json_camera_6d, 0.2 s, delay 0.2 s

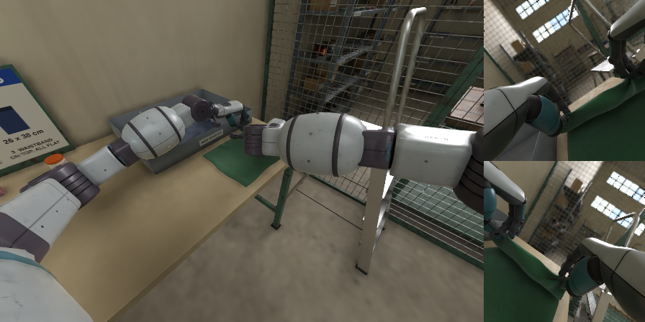R 142 -75 755, 26 40 88, 50 -83 23, 0, tips 24 54 151, 31 73 155, 6 68 153. L -1 -167 857, 34 46 82, -66 74 -13, 0, tips 25 -54 150, 32 -73 155, 6 -68 153. Base. Head 29 41. Camera 1323, 0 -75 -66
{"right": {"position": [0.142, -0.075, 0.755], "rotation": [-0.827, -0.378, 0.415, 0.499, -0.834, 0.234], "gripper": 0.000, "thumb": [0.024, 0.054, 0.151], "index": [0.031, 0.073, 0.155], "middle": [0.006, 0.068, 0.153]}, "left": {"position": [-0.001, -0.167, 0.857], "rotation": [0.665, 0.498, -0.556, -0.663, 0.737, -0.133], "gripper": 0.000, "thumb": [0.025, -0.054, 0.150], "index": [0.032, -0.073, 0.155], "middle": [0.006, -0.068, 0.153]}, "base": [0.000, 0.000, 0.000], "head": [0.498, 0.721]}

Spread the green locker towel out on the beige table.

{"right": {"position": [0.122, -0.042, 0.759], "rotation": [-0.827, -0.375, 0.420, 0.450, -0.888, 0.094], "gripper": 0.000, "thumb": [0.026, 0.078, 0.139], "index": [0.029, 0.051, 0.146], "middle": [0.006, 0.061, 0.149]}, "left": {"position": [-0.020, -0.136, 0.860], "rotation": [0.662, 0.497, -0.561, -0.601, 0.799, 0.000], "gripper": 0.000, "thumb": [0.026, -0.078, 0.139], "index": [0.029, -0.050, 0.145], "middle": [0.006, -0.060, 0.149]}, "base": [0.000, 0.000, 0.000], "head": [0.497, 0.722]}
